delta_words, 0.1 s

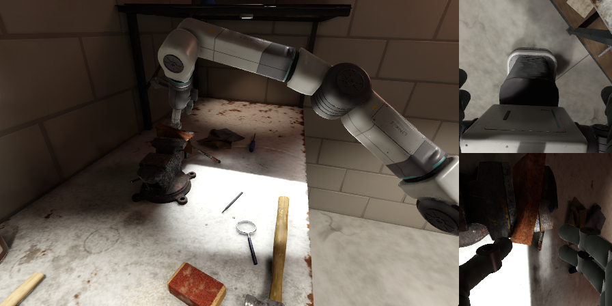R -141 250 683, -13 83 55, 22 -51 83, 45, tips 0 -32 145, 12 30 146, -12 31 146. L 349 114 18, 0 100 0, -50 0 86, 126, tips 0 75 145, 12 -74 147, -12 -74 147. Camera 486, 1 48 88, 100 -3 0

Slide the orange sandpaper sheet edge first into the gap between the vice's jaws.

R right 18 up 23 near 17 tipright 1 open 1t500500500i500500500m500500500 L right 0 tipaway 0
